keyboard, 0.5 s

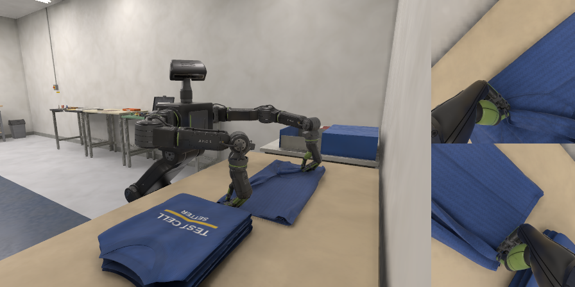R 49 377 807, -52 78 34, 66 62 -42, 0, tips 15 39 125, 21 51 126, 4 48 124, -13 47 122, -28 49 109. L 432 374 1158, -45 85 29, -71 -53 45, 0, tips 14 -41 125, 23 -50 126, 2 -50 126, -13 -47 122, -28 -49 109. Base. Camera 1202, 0 21 98, 100 0 0

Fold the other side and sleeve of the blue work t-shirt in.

R> d1 r1 w1 z17 thumb -4 -46 17 index 3 35 10 middle 0 23 5 ring -1 22 1 little -1 19 1 L> d1 r2 z19 thumb -4 48 17 index 3 -37 10 middle -1 -29 5 ring 0 -20 1 little -1 -21 1
